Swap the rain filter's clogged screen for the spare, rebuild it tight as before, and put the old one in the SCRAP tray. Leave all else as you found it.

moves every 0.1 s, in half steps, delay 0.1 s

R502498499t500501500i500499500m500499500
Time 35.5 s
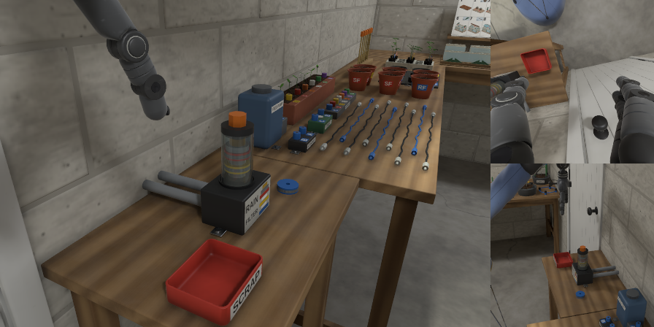C525 R463525321501600500432500427152t500408677i515590678m485590678e558427378

R510498517t500509500i500491500m500491500e513490511
R523498549501500502500t500512500i500488500m500488500e534474533
R536496579t500511499i500489499m500489499e544476562
R542498594t500508499i500490499m500490499e546486580
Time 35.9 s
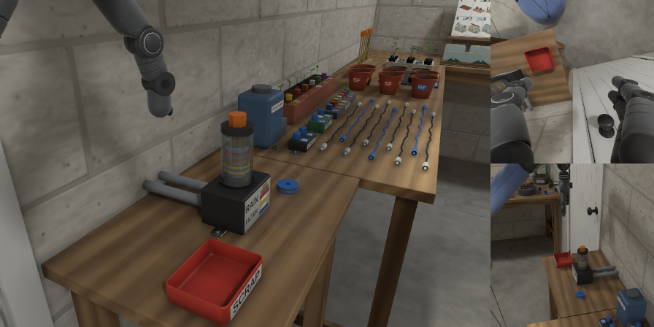C525 R468525333500600500432500427134t500421677i515577678m485577678e564423385

R542500601t500507500i500489500m500489500e546494584
R542498601500502500500t500506500i500488500m500488500e548496581
R543498600t500506500i500488500m500488500e550496575
R542498598t500507500i500488500m500488500e548496569
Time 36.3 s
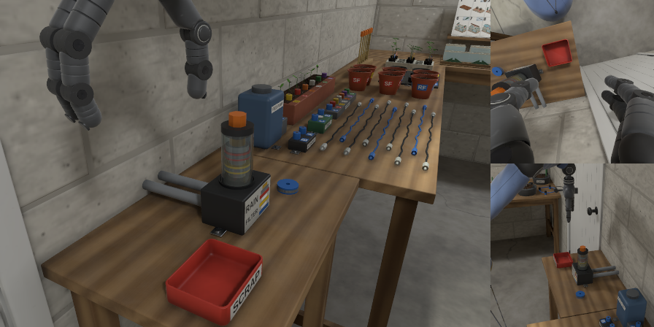C525 R477525355500600500431499428112t500429677i515563678m485563678e575421403

R542498598t500508500i500488500m500488500e548498565
R542500598t500508500i500488500m500488500e550500561
R541500599502502499500t500509500i500488500m500488500e551500558
R540498597t500509500i500488500m500488500e551500554
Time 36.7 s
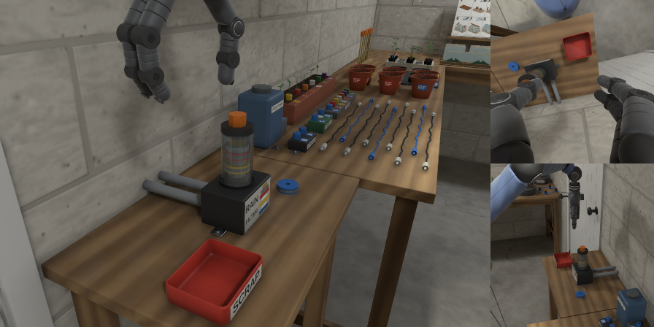C525 R485526375499600499431499428091t500437677i515550678m485550678e588421418

R541500596t500510500i500488500m500488500e551500551
R541500596t500510500i500488500m500488500e552502548
R539498593t500510500i500495500m500495500e549502543
R536498588t500511500i500495500m500495500e543504537
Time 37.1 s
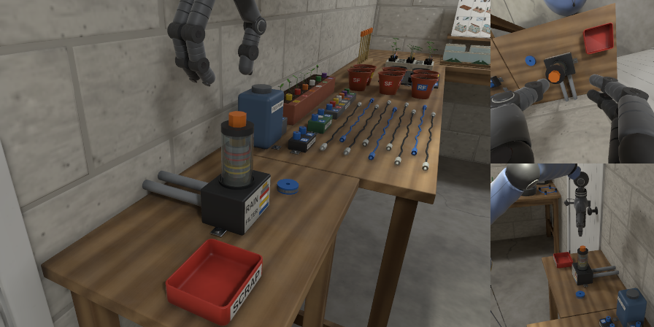C525 R494526399500600499430499428064t500451677i515538678m485538678e600421429

R524498560t500512500i500497500m500497500e529504525
R510498524502502499500t500507500i500499500m500499500e511502510
Rt500508499i500492499m500492499
Rt500504500i500499500m500499500
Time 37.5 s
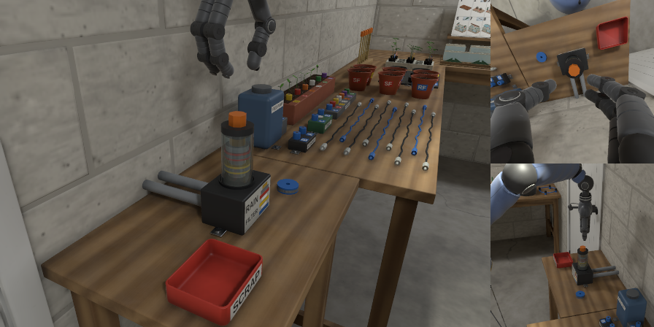C525 R497526405500600500430500429049t500462676i515533678m485533678e604421432

Rt500510498i500493499m500493499
Rt500501500i500503500m500503500
hold
R501496495t500497501
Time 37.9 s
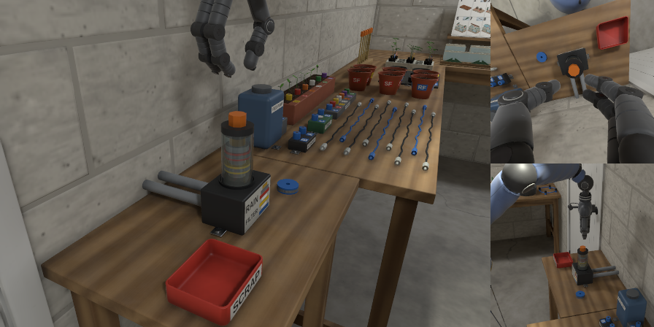C525 R497526405500600500430500429045t500465676i515533678m485533678e604421432

hold
hold
hold
R500500496500506500500t500501500
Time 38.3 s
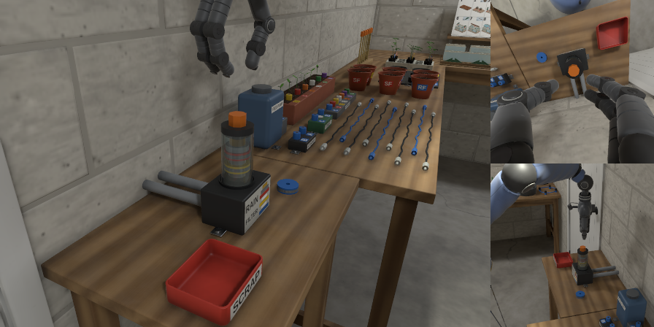C525 R497526405500600500430500429048t500464677i515535678m485535678e604421432

R501516495500538500500t500503499i500498500m500498500
R504534491500572500500t500502500i500499500m500499500e487540533
R506546490498588501500t500507498i500495499m500495499e486546539
R506546490498590501500t500519495i500486497m500486497e484548540
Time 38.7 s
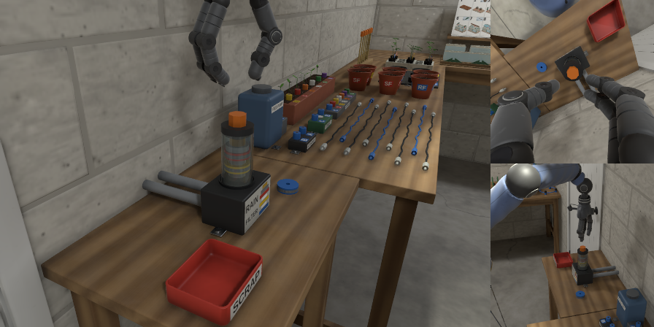C525 R497533403500600500406500466044t500467676i515533677m485533677e602427437

R504544491500590500500t500505500i500496500m500496500e483550538
R502544492500592500500t500512497i500490498m500490498e481552535
R501542495500590500500t500489503i500506502m500506502e486532520
R501540497498586501500e492516510
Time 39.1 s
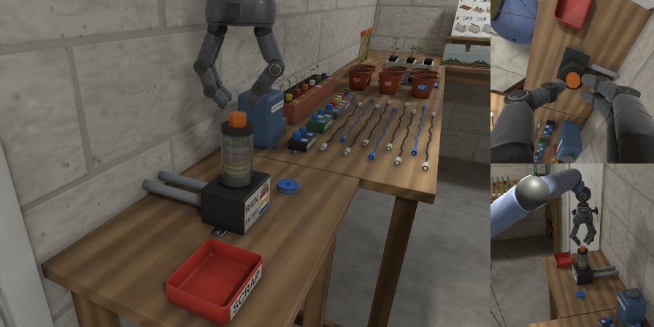C525 R498543403500600500406500533023t500478674i515524676m485524676e599436443

R500530496498566501500t500489503e493516509
R501516497500534500500
hold
hold
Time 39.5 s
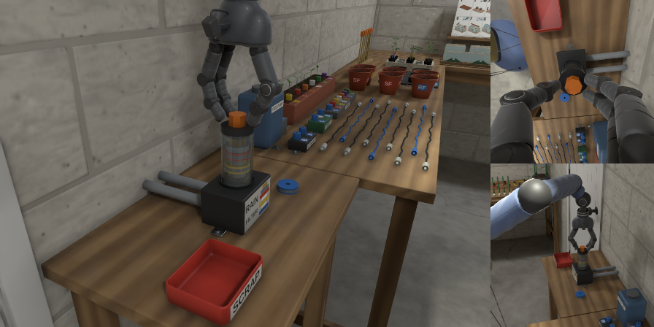C525 R498547402500600500420500560041t500467677i515531678m485531678e598437444

hold
Rt500502500i500499500m500499500
R501502495t500512497i500491498m500491498
R501506495t500503500i500498500m500498500
R501508495t500513496i500490498m500490498
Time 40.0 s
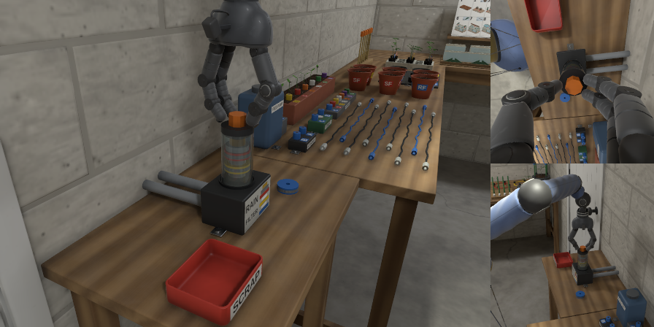C525 R498548402500600500420500560029t500474675i515526677m485526677e597438444

R501508497t500497501i500501501m500501501
R501498497i500502501m500502501
Rt500494502
Rt500497501i500503501m500503501
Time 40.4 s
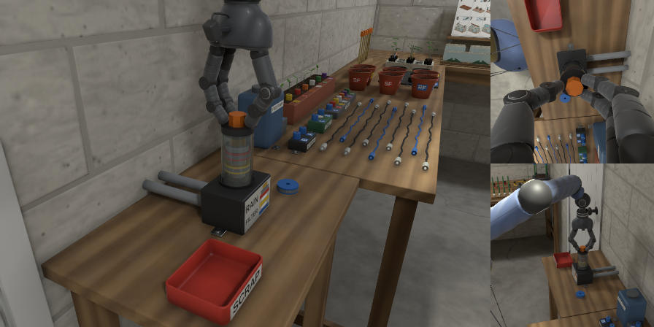C525 R498548402500600500420500560032t500471676i515526678m485526677e597438444

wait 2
Ri500503501m500503501
R501498497500498500500t500504500i500498501m500498501
R501498497500496500500t500512500i500489501m500489501
R499500498500494500500t500512500i500488500
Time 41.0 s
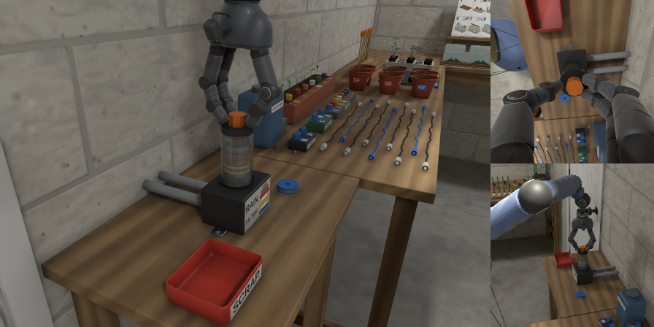C525 R498548402500600500419500558024t500477677i515523679m485523679e598438444

R499500498500488500500t500500499i500499499m500499499
R501502497500478500500t500504497i500497497m500497497
R501502497502448499500t500510495i500492496m500493496e500490493
R501500497502416499500t500514494i500489496m500491496
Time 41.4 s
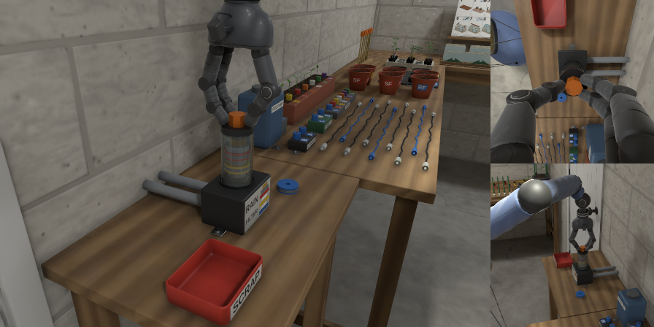C525 R498548402500600500409500541023t500477676i515522678m485522678e598437443

R501498497502404499500i500490497e503478482
R500498500500402500500t500515495i500489497m500490497
R499498498502400499500e504474479
R499498498502400499500
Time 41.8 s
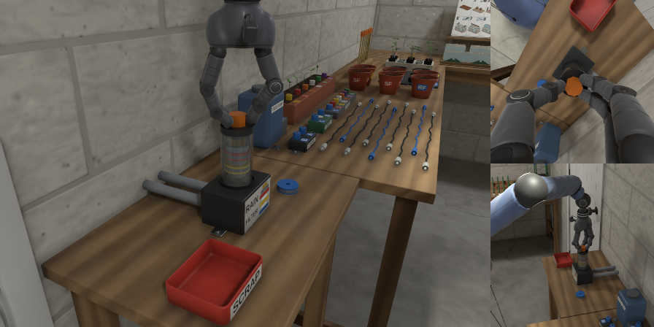C525 R498548403500600500408500460022t500477676i515522677m485522677e599431439

R497498499503402501500e503474475
R497498499501402502500
R499498498501402502500e503474475
R498498497500400500500
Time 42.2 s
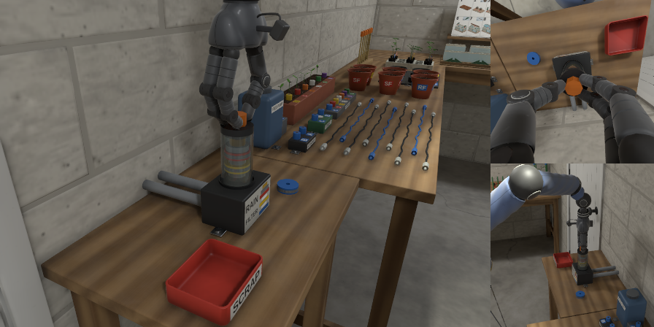C525 R498548403500600500450500413022t500477676i515521678m485521677e600425433

R498498497502400499500
R498498497503402501500e500476469
R498498497501400502500
R497498495500398500500e499474468
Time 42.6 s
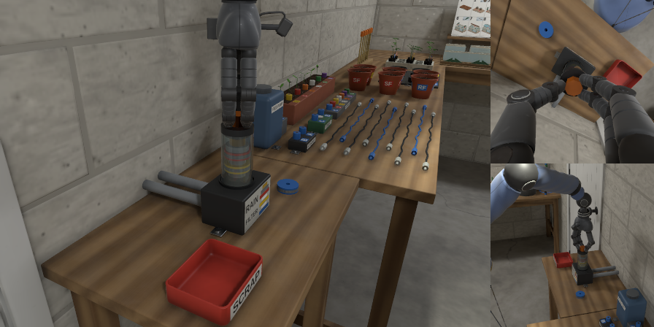C525 R497548403500600500523500403021t500477676i515521678m485521677e600419426

R498498497500398500500
R497498495501398502500e499474463
R499498494503396501500
R499498494503396501500
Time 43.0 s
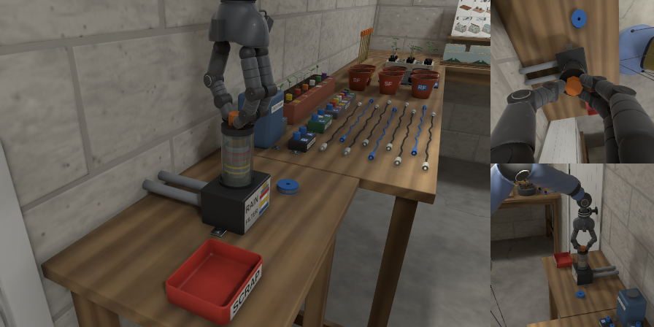C525 R497548403500600500584500446021t500478676i515521678m485521677e600413417

R499498494500396500500e496478463
R500498496500398500500
R500498496501398502500
R501498495501398502500e497480455
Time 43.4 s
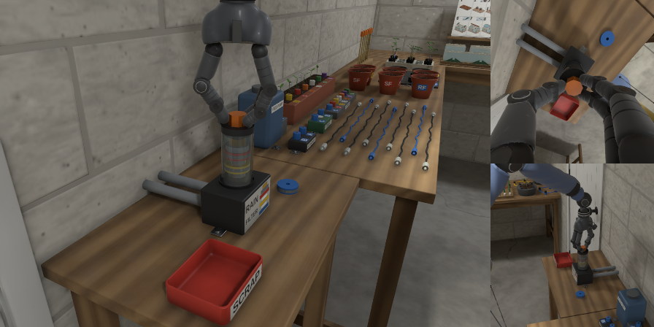C525 R497548402500600500598500521021t500478676i515522678m485521677e600407409

R501498495503398501500
R501498495502396499500
R501498495500394500500
R501498497500396500500e491484454
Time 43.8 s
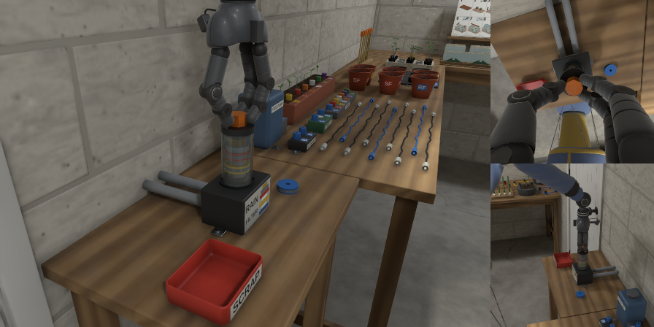C525 R497548402500600500555500584021t500478676i515522678m485522678e599403398

R501498497501400502500
R501498497503404501500e492494475
R501498497502406499500e495500496
R502498499500406500500e497504507
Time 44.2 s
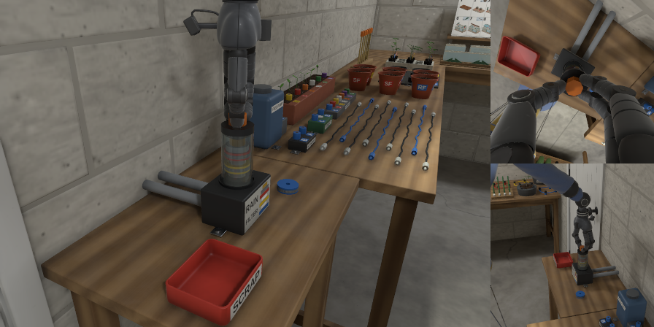C525 R498548402500600500476500597021t500478676i515522678m485522678e598400390

R501498497500420500500e500504507
R499496498500458500500
R498498497500488500500
R498498497
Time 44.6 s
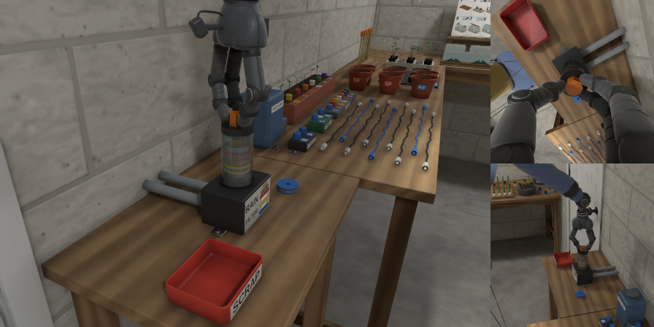C525 R498548402500600500449500586021t500478676i515522678m485522678e599400391

hold
R498498497500506500500t500509497i500494498m500494498e497506514
R498498497500516500500t500501500i500499500m500499500e501514537
R498498497500536500500t500499500i500501500m500501500e502522562
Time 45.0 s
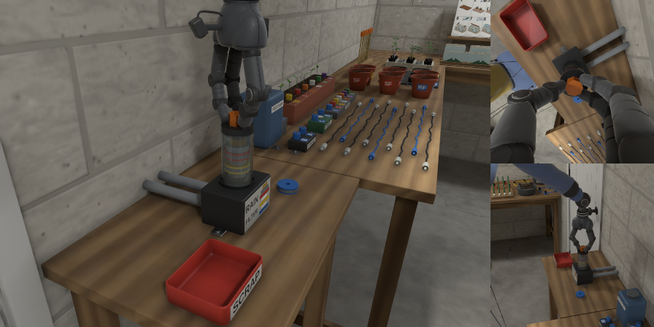C525 R498548402500600500453500589022t500478676i515522678m485522678e599401394

R496498498500566500500t500497500i500502500m500502500e506546608
R496498498500592500500t500497500i500504500m500503500e504572642
R499498498498604501500t500494500i500506500m500505500
R499498498498606501500m500505500
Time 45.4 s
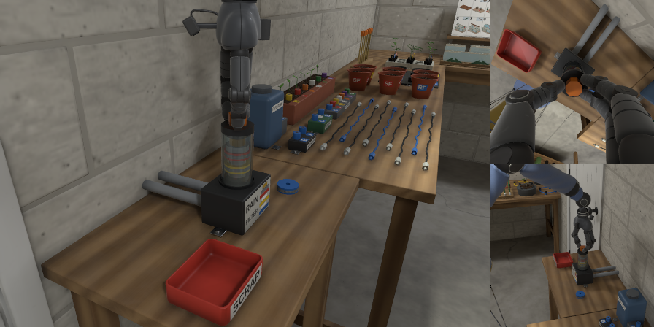C525 R497548402499600500512500599030t500474677i515526678m485526678e601412417

R499496494500604500500t500496500
R499496494499602498500t500498500m500502500
R499498498499600498500
R498500501500600500500
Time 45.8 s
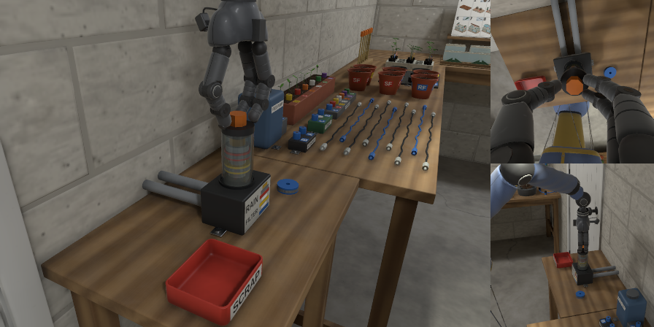C525 R497547402500600500578500563037t500470677i515529678m485530678e600419426

R500500500500600500500e493532535
R502498499500600500500
R501498497500600500500e492530530
R499498498498600501500
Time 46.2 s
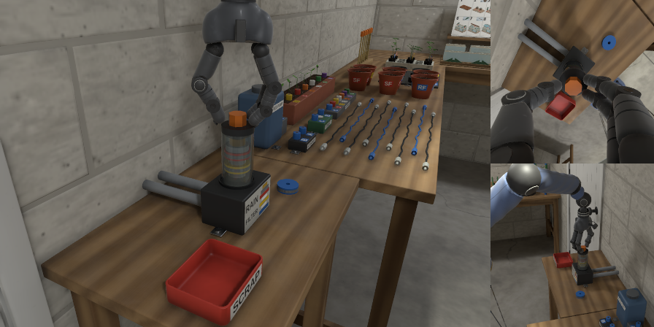C525 R497548402500600500600500492037t500470677i515529678m485530678e599425433

R500498500498600501500e493532527
R502498499499596498500
R501496497500590500500
R501498497500586500500e496514512
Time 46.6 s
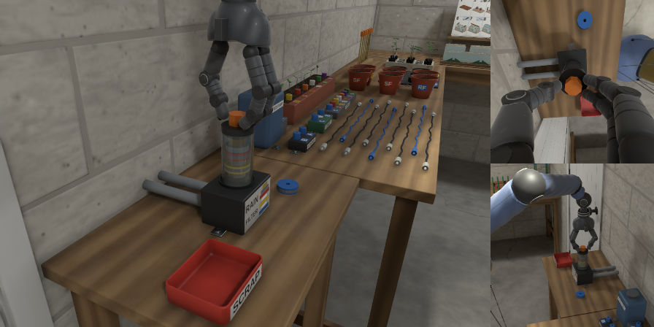C525 R497547403499600500570500428037t500470677i515529678m485530678e599431439

R502500499500590500500e496510509
R502496496500596500500
R503498498498598501500e494530522
R502500499498596501500
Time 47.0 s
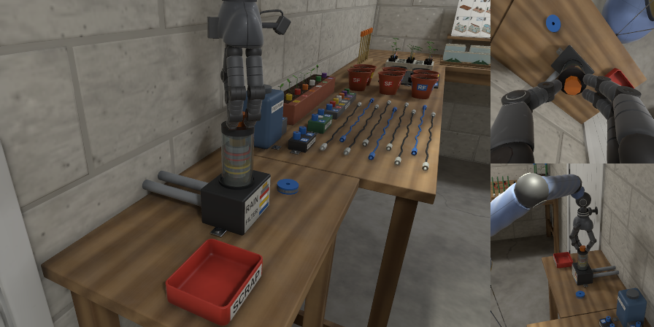C525 R498548403499600500506500400037t500470677i515529678m485530678e598435442

R501498497500596500500
R502498496499596498500e491526517
R501498495497594499500
R501496495498596501500e494524517
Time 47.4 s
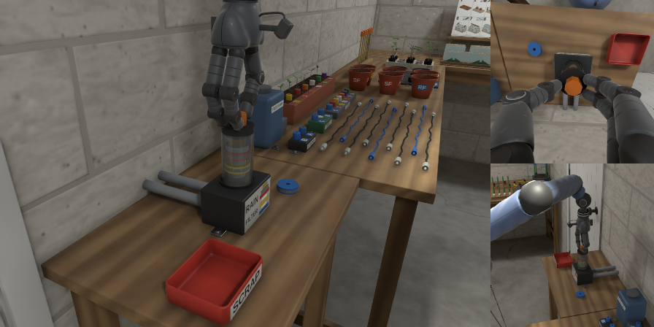C525 R498548403500600500439500421037t500470677i515529678m485530678e597440446

R502498496500596500500
R502498496500596500500
R501500495500596500500e492526514
R500498496500594500500
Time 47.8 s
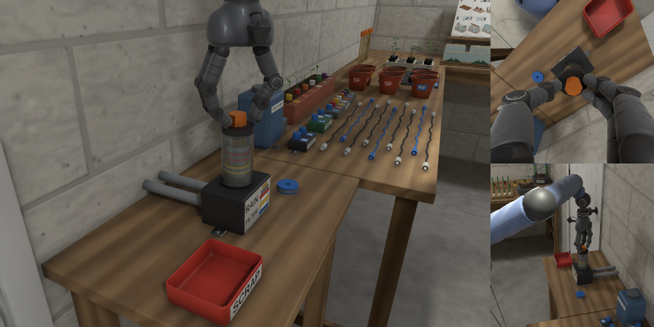C525 R498548403500600500402500481037t500470677i515529678m485530678e596445449

R499496494500590500500e492522510
R500498493498586501500e499500498
R500498496498572501500e504484491
R500496496500540500500
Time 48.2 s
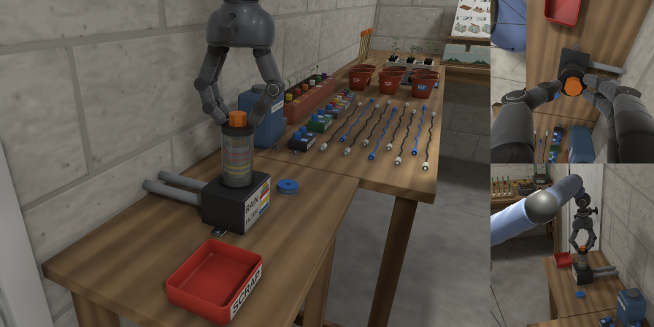C525 R498548402500600500410500543037t500470677i515529678m485530678e596445449

hold
hold
hold
R501498497500498500500t500507500i500493500m500493500e504492495
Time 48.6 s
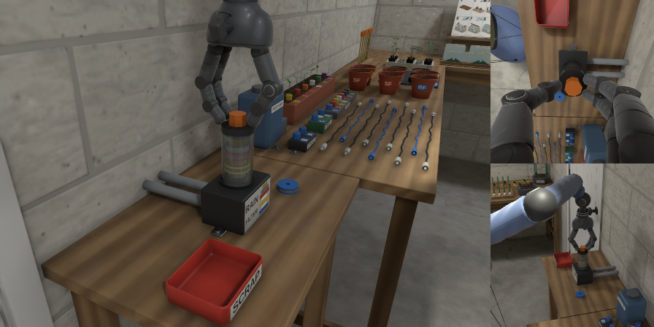C525 R498548402500600500412500547037t500470677i515529678m485530678e596445448

R501498497500494500500t500512500i500488500m500488500e507484491
R502496496500488500500t500512500i500488500m500488500e503488493
R501496497500476500500t500504500i500497500m500493500
R500498500500448500500t500502498i500498498m500498498
